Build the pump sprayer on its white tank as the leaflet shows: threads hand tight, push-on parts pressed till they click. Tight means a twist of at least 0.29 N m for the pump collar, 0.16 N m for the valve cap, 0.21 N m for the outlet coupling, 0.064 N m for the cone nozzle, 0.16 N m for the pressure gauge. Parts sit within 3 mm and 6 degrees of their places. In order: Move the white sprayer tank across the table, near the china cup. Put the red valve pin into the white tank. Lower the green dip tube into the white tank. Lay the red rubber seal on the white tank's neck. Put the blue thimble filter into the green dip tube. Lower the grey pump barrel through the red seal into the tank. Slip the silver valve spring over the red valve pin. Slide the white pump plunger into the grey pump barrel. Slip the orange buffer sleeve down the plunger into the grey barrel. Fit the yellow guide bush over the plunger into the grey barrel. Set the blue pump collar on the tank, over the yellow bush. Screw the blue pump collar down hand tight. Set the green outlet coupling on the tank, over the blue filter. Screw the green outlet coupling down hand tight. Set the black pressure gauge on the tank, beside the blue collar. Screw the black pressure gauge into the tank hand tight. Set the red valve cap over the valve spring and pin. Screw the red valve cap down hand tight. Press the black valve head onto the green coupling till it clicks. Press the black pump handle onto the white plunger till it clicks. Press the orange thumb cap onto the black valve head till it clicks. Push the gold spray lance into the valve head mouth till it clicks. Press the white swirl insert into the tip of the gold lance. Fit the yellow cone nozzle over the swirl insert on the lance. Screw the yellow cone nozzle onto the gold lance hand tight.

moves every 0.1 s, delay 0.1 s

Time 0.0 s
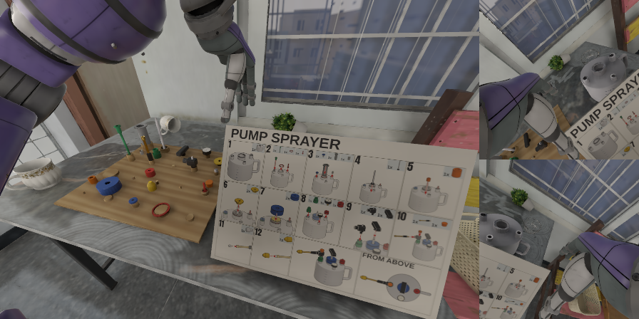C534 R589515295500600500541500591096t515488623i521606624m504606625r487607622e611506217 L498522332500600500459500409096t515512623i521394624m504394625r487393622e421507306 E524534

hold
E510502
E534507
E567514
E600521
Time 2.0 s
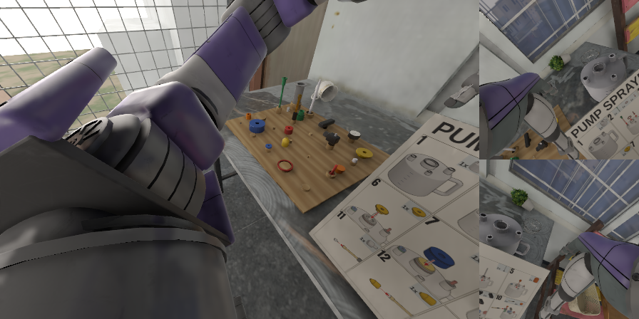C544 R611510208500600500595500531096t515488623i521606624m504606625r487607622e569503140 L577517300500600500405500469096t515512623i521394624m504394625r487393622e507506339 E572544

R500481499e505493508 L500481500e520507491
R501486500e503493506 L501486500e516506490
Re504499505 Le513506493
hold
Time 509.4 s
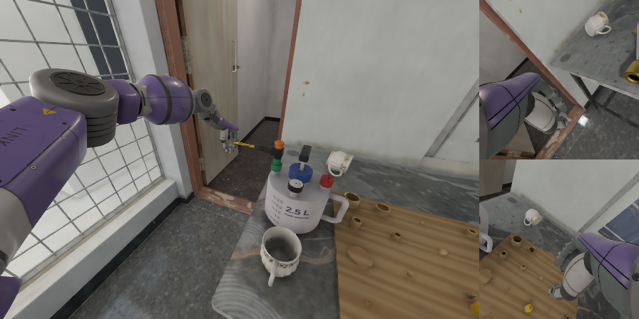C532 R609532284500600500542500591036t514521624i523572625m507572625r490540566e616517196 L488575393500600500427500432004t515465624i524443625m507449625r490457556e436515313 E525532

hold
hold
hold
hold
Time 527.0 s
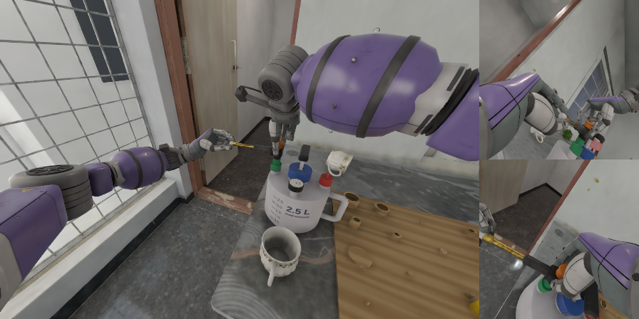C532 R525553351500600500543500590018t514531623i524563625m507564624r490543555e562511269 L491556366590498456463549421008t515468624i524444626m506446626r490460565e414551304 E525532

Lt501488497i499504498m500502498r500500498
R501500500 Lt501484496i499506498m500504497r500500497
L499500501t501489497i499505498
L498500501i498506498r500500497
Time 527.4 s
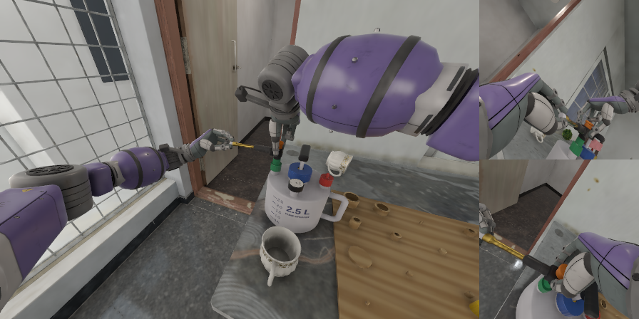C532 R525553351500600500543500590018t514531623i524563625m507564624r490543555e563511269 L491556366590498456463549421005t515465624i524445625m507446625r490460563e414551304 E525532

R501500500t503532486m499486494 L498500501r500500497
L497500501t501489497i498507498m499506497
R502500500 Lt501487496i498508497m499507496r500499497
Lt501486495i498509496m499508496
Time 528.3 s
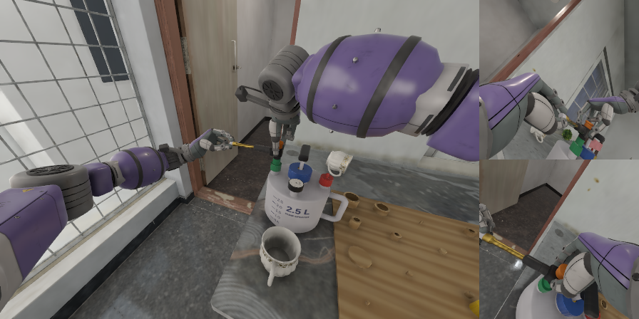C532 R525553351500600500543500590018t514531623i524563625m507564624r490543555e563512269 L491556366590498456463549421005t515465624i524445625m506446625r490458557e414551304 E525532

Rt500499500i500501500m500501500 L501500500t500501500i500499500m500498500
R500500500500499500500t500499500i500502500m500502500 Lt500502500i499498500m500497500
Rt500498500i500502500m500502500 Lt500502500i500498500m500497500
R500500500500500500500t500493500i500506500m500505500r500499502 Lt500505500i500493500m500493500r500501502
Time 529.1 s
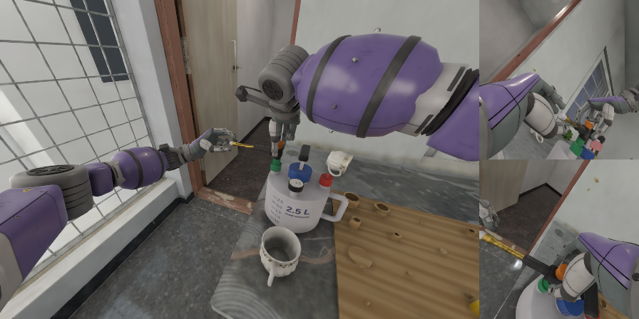C532 R526553351500600500543500590035t515521624i524571625m507572625r490541561e563512269 L491556366590498456463549421025t515474624i524433625m506433625r490460563e414551304 E525532

R500499500 L499500500r500500502
R500494500m499500501r500500502 L494498502
R500488500 L490496504
R500481499r500500501 L491492503
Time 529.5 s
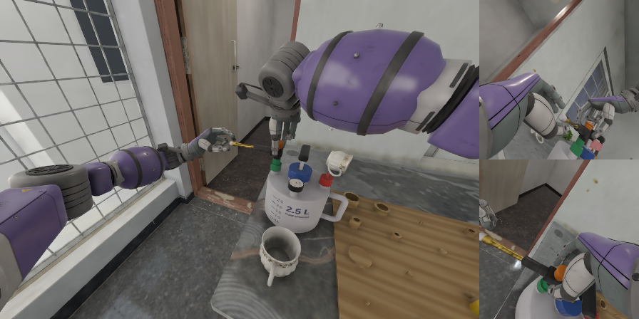C532 R526551351500600500543500590036t515521624i524572625m507572625r490540565e562511269 L489555367590498456463549421027t515474624i524433625m506433625r490460566e413551304 E525532

R502476498 L494487499502501501500
R506478495 L501486491504502503500
R512484490 L508488483505502506500
R522489483e525490487 L514490474508504508500
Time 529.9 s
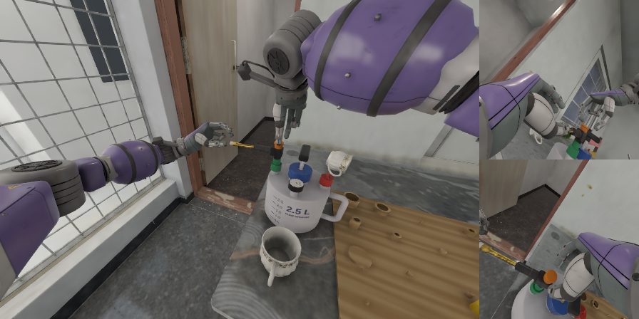C532 R528541348500600500543500590036t515521624i524572625m506572626r490540566e564506267 L489550363589504454458551425027t515474624i524433625m506433625r490460566e409547302 E525532

R531493475 L519492467511505510500
R537496471 L522496466512506511500
R541496468 L524499465513506512500
R541496468e541499469 L525500468513506512500
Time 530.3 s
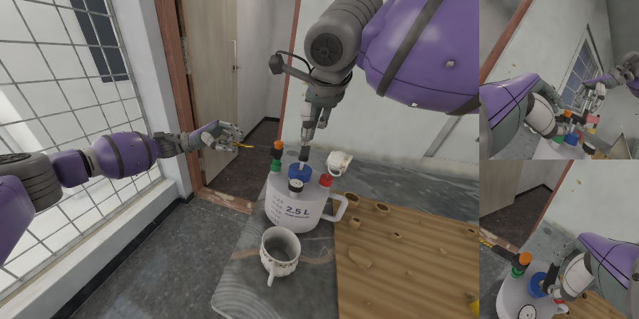C532 R541539338500600501543499590036t515521624i524572625m506572626r490540566e577505260 L497549350583523450446555436027t515474624i524433625m506433625r490460566e405543300 E525532

R541496467 L527501468513506512500
R541496467 L528501470512506512500
R541496467 L528501473512506511500
R541496467e530505462 L530501474513506511500
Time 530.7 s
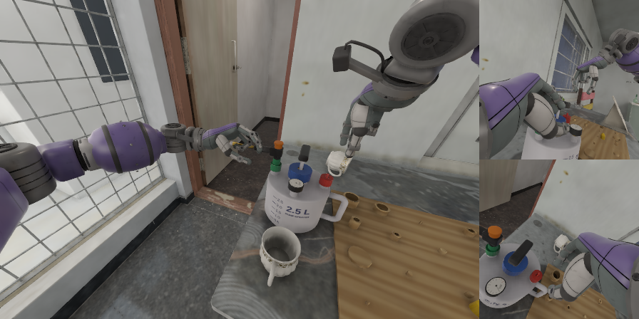C532 R562537321500600501543499590036t515521624i524572625m506572626r490540566e598506242 L510550335571550450429554454027t515474624i524433625m506433625r490460566e405537301 E525532

R540496468499499500500e526504460 L531501475513506512500e513483509
R541495467e524505459 L533502476512506512500e518480513
R541495467e521508459 L534502478512506511500
R541496468e518509459 L534502480513506512500
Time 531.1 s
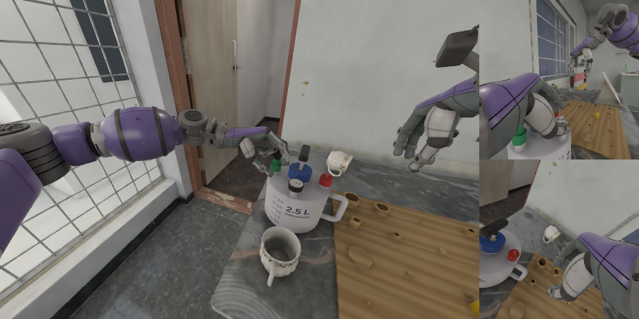C532 R577535309500600500542500591036t515521624i524572625m506572626r490540566e607508228 L522552326557568454418548469027t515474624i524433625m506433625r490460566e410532305 E525532

R541496468 L535502482513506512500
R540496467 L535506484512505511500
R539497468 L535512486511505510500
R537496471 L537521487512505511500
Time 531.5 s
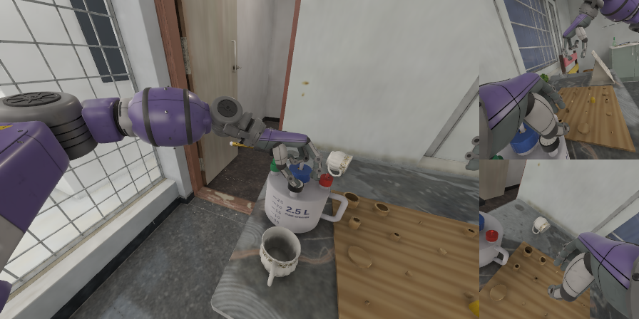C532 R595534294500600500542500591036t515521624i524572625m506572626r490540566e614513210 L537555319540584464409538485027t515474624i524433625m506433625r490460566e423521311 E525532

R532496475 L539528488512505511500
R524498481 L540530489512506511500
R516499488 L541531491513506511500
R508499494 L542531493513505511500
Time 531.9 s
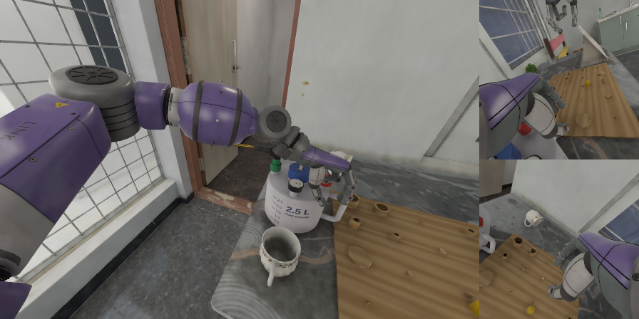C532 R608532284500600500543500591036t515521624i524572625m506572626r490540566e616517198 L553567314522595478403523499027t515474624i524433625m506433625r490460566e445513314 E525532

L543530494512505511500
L540528496511505510500
L534525497510504508500
L525518498508503506500
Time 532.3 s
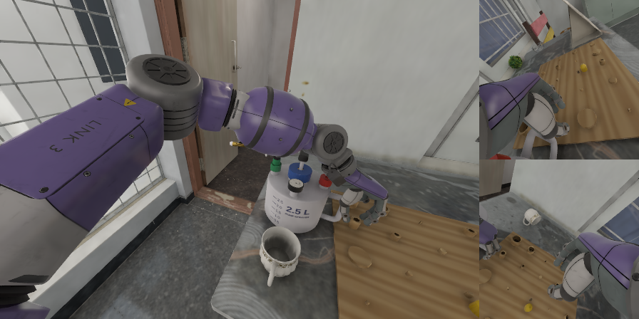C532 R609532283500600500543500591036t515521624i524572625m506572626r490540566e616518196 L572582313504600495401505510027t515474624i524433625m506433625r490460566e477511310 E525532

L517512499505502504500
L509506500
L503502500501500500500
hold
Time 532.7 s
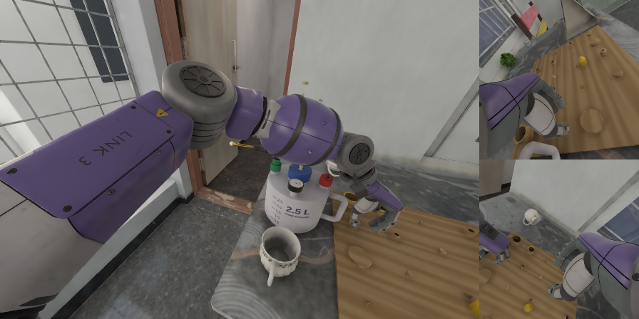C532 R609532283500600500543500590036t515521624i524572625m506572626r490540566e616518196 L577585312500600499401500512027t515474624i524433625m506433625r490460566e484513307 E525532

hold
B500499499
B501496490
B502490473
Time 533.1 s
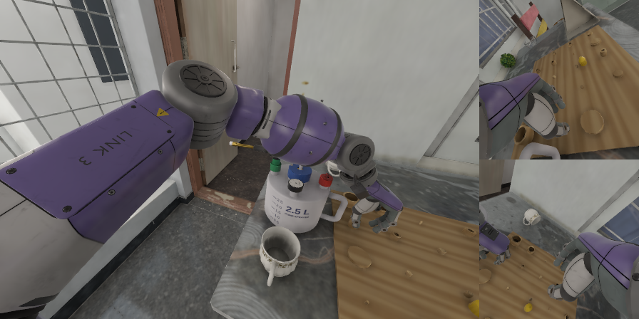C532 R609532283500600500543500590036t515521624i524572625m506572626r490540566e616518196 L577585312500600500401500512027t515474624i524433625m506433625r490460566e484513307 E525532

B502484456
L502500499 B502479445
B503476440
B503477440
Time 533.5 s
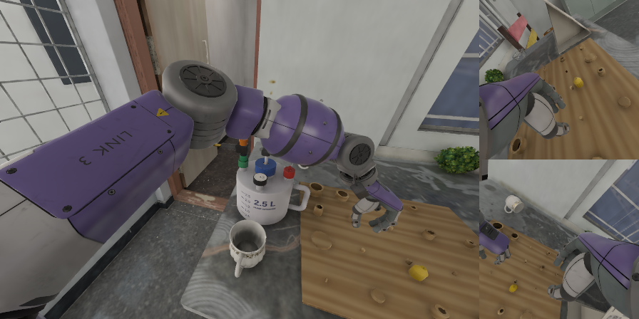C532 R609532283500600500543500590036t515521624i524572625m506572626r490540566e615518200 L577585312500600500401500512027t515474624i524433625m506433625r490460566e480513308 E525532

B502481451
B502487465
B501493482
hold
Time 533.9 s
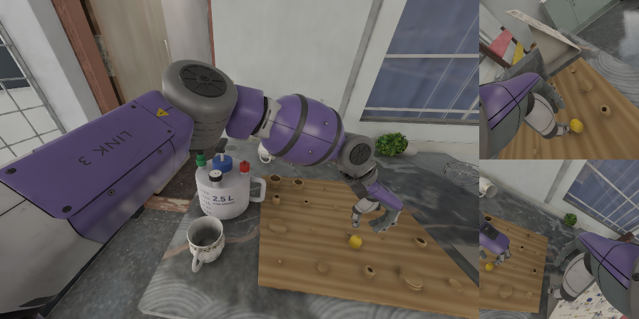C532 R609532284500600500543500591036t515521624i524572625m506572626r490540566e615518197 L577585313500600500401500512027t515474624i524433625m506433625r490460566e482513308 E525532

hold
hold
hold
hold
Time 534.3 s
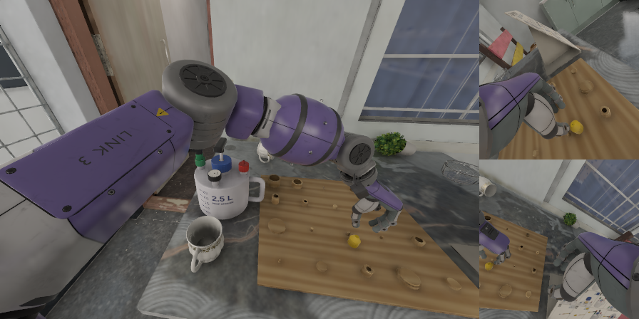C532 R609532283500600500543500590036t515521624i524572625m506572626r490540566e616518196 L577585313500600500401500512027t515474624i524433625m506433625r490460566e484513307 E525532

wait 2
E497501
E478506
E448514
E414524
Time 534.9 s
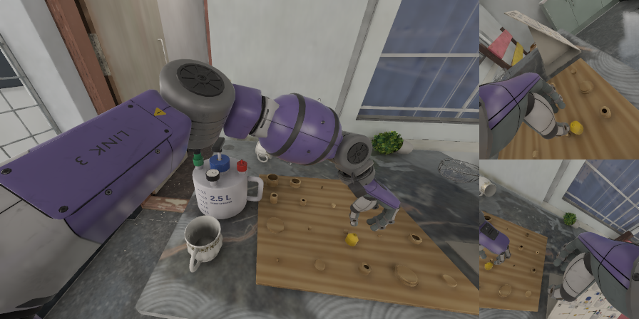C532 R608532286500600500540500591036t515521624i524572625m506572626r490540566e617517199 L575585314500600500400500510027t515474624i524433625m506433625r490460566e482513307 E524532

E387532
E372536
E373535
E388531
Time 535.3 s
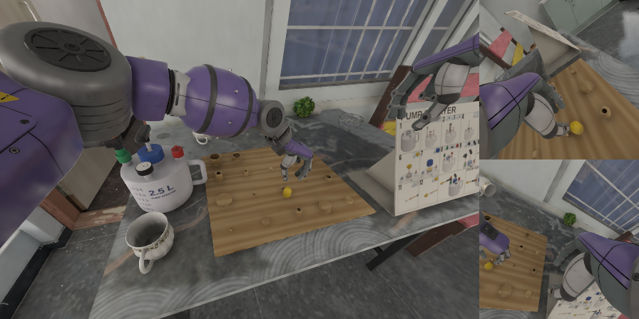C540 R564529333500600500491500600036t515521624i524572625m506572626r490540566e614514261 L522581342500600500408500460027t515474624i524433625m506433625r490460566e444509290 E495540

E416523
hold
hold
hold
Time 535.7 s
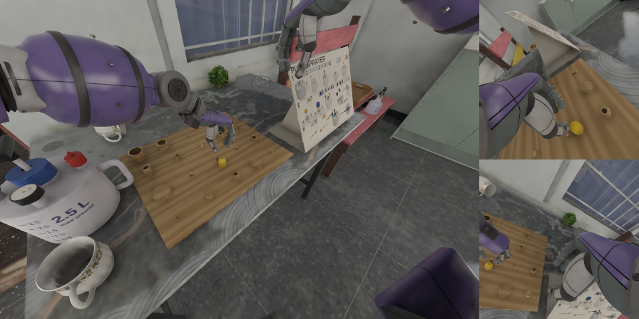C546 R525526350500600500458500591036t515521624i524572625m506572626r490540566e596512299 L482579344500600500427500432027t515474624i524433625m506433625r490460566e426507270 E475546

hold
hold
hold
hold
L499505500t500504500i500496500m500496500
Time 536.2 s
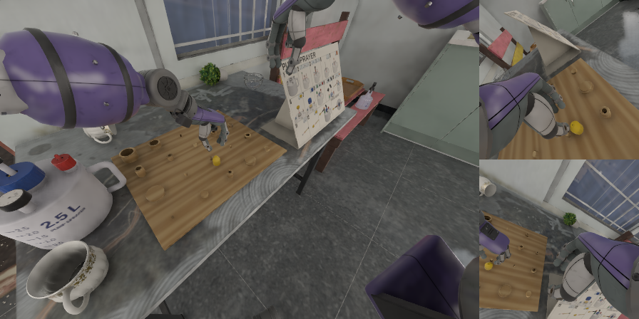C546 R523526351500600500456500590036t515521624i524572625m506572626r490540566e595512301 L480579344500600500428500430027t515474624i524433625m506433625r490460566e425507268 E474546

L499511499t500509500i500491500m500491500
L499513499t500512500i500488500m500488500
L499513499
L499508500
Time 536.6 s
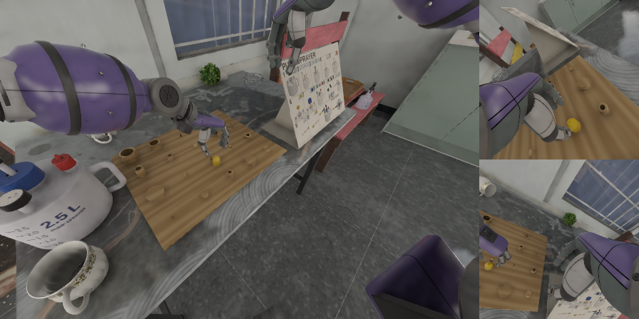C546 R523526351500600500456500590036t515521624i524572625m506572626r490540566e595512301 L479583343500600500428500430046t515484625i524422625m506422625r490460566e425509268 E474546

hold
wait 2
L500505499t501495500i500503500m500503500
L500511499t501494500i500505500m500505500
L500514500t500494500i500505500
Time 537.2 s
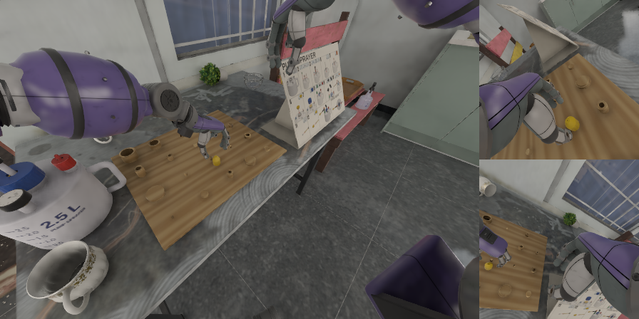C546 R523526351500600500456500590036t515521624i524572625m506572626r490540566e595512301 L479586343500600500428500430048t515484624i524422625m506421625r490460566e425511269 E474546

L500515501t500495500i500505500m500505500
L500513500t500496500i500505500m500505500
L500511499t500496500i500505500m500505500
L500509500t500496500i500505500m500505500
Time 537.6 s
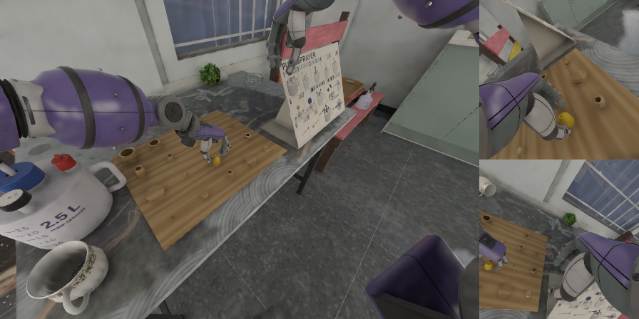C546 R523526351500600500456500590036t515521624i524572625m506572626r490540566e595512301 L479592343500600500428500430035t515478625i524428625m506428625r490460566e426515270 E474546

L500508501t500496500i500505500m500505500
Lt500496500i500505500m500505500
L500501500500501500500t500495500i500505500m500505500
L500500499t500495500i500505500m500505500
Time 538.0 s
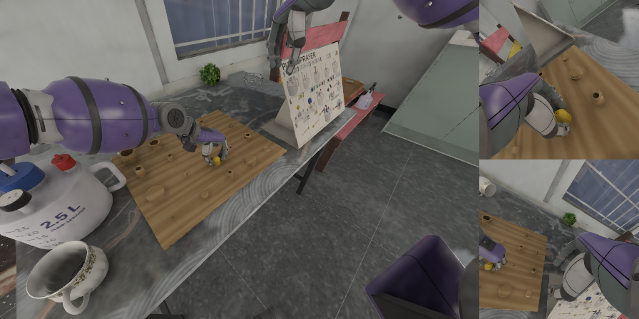C546 R523526351500600500456500590036t515521624i524572625m506572626r490540566e595512301 L479595343500600500428500430026t515474625i524434625m506433625r490460566e426516270 E474546

L500500499500500500500t500495500i500505500m500505500
L500500500500499500500t500500499i500501500m500505500
Lt500495498i500503499m500501499
Lt501488497i499505498m500503498r500500498
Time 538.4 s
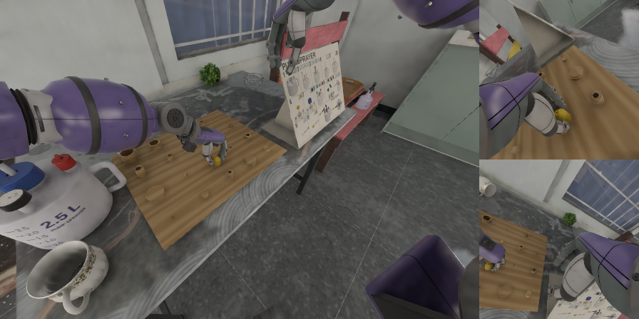C546 R523526351500600500456500590036t515521624i524572625m506572626r490540566e595512301 L479595343500600500428500430020t515472625i524437626m506438626r490460566e426516270 E474546

Lt501482495i499508497m500505497r500500497
Lt501486497i499506498m500505498
L501495498i499507498r500500497
L501489494r500500497
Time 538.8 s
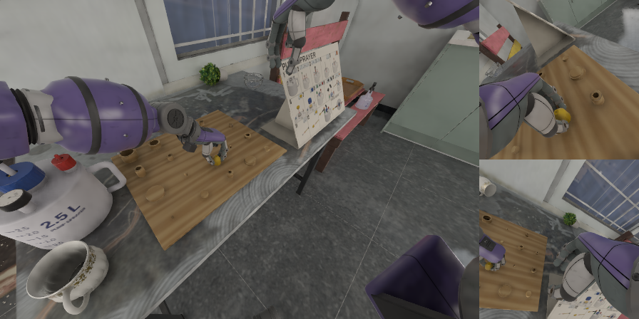C546 R523526351500600500456500590036t515521624i524572625m506572626r490540566e595512301 L479595343500600500428500430017t515470624i524437625m506438625r490460563e426516270 E474546

L502486486t501487496
L504485479r500499497
L505485472t501486496i498508498m500506498
L506487470t502485495i498509497m500507497r500499497
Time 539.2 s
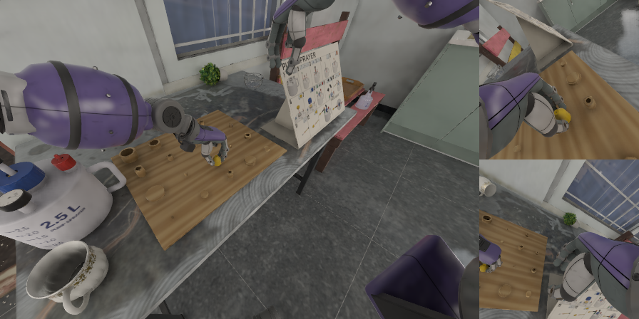C546 R523526351500600500456500590036t515521624i524572625m506572626r490540566e595512301 L480589337500600501428501430017t515470624i524437625m506438625r490459560e424507267 E474546

L505490475t502483495i498510497m500508497
L503494483r500499498
L502497491
hold
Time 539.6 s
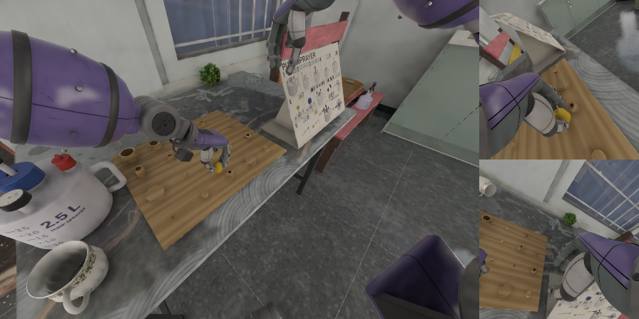C546 R523526351500600500456500590036t515521624i524572625m506572626r490540566e595512301 L482585327500600501428501430017t515469624i524437625m506438625r490458557e425495263 E474546

hold
hold
B500502501
B499506502
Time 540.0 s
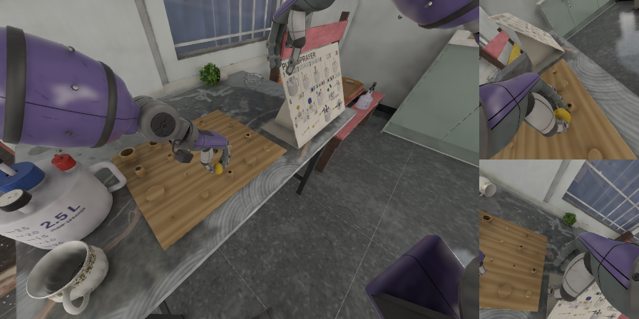C546 R523526351500600500456500590036t515521624i524572625m506572626r490540566e595512301 L482585326500600500428500430017t515469624i524437625m506438625r490458556e425495263 E474546

B497511505
B495517507
B494522510
B493527512
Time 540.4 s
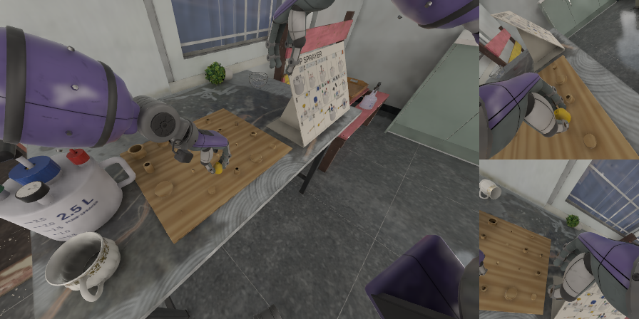C546 R522526351500600500456500590036t515521624i524572625m506572626r490540566e596512302 L482585326500600500428500430017t515469624i524437625m506438625r490458556e426495264 E474546

B492530513
B492533514
B491534514
B491535515
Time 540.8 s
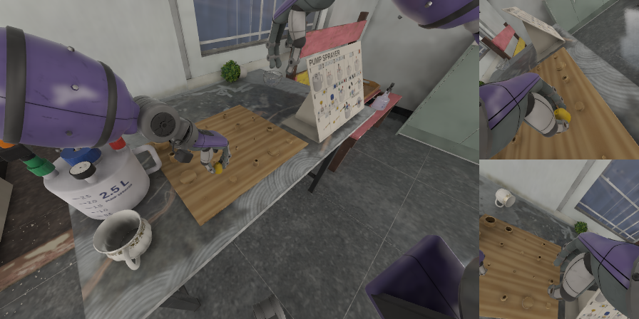C546 R522526351500600500456500590036t515521624i524572625m506572626r490540566e597512302 L482585326500600500428500430017t515469624i524437625m506438625r490458556e427495265 E474546

B491534515
B492532514
B493529512
B493526511
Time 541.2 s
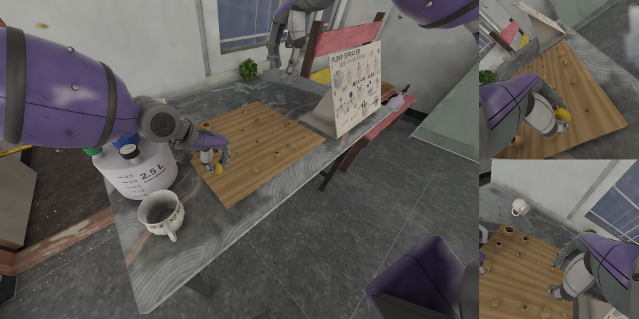C546 R523526351500600500456500590036t515521624i524572625m506572626r490540566e597512302 L482585326500600500428500430017t515469624i524437625m506438625r490458556e426495265 E474546

B494521509
B496517508
B497511505
B499505502
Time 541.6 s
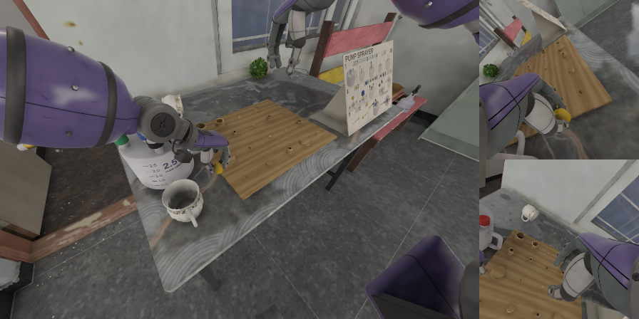C546 R523526351500600500456500590036t515521624i524572625m506572626r490540566e596512302 L482584326500600500428501430017t515469624i524437625m506438625r490458556e426495264 E474546

hold
hold
hold
hold
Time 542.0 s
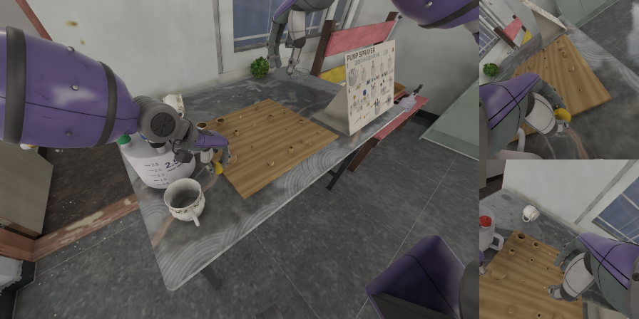C546 R522526351500600500456500590036t515521624i524572625m506572626r490540566e595512301 L482585326500600500428500430017t515469624i524437625m506438625r490458556e425495263 E474546

hold
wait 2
E510498
E533491
E565482
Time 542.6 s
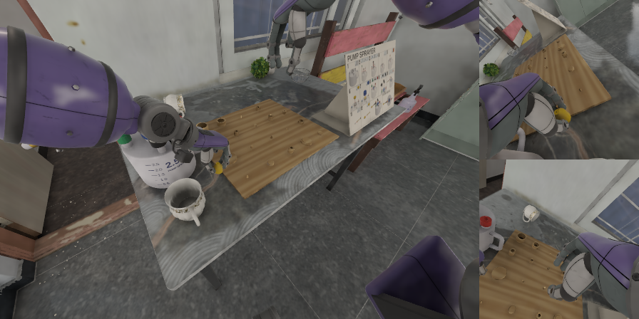C546 R525526350500600500458500591036t515521624i524572625m506572626r490540566e596512299 L484585326500600500427500432017t515469624i524437625m506438625r490458556e426495264 E475546

E598473
E624466
E641462
E644461
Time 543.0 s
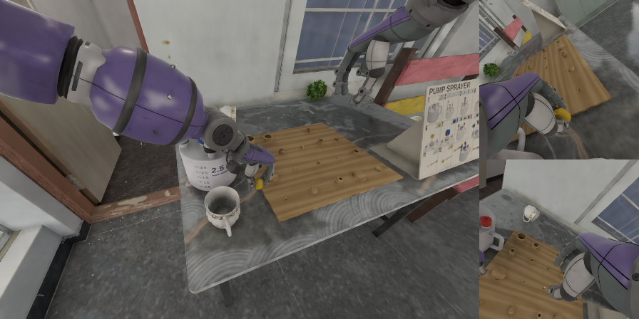C540 R565529332500600500492500600036t515521624i524572625m506572626r490540566e615514260 L519587324500600500408500461017t515469624i524437625m506438625r490458556e442497286 E495540

E636463
E616468
E587476
E552485
